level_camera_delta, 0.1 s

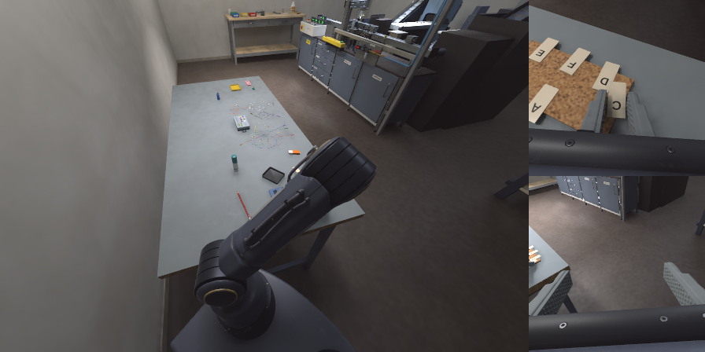R 480 363 -21, 39 34 86, 91 -2 -41, 110. L 256 638 472, 59 60 54, 63 6 -77, 24. Camera 658, 0 74 67, 100 0 0

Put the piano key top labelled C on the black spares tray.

R500500500 L500500499500500500498
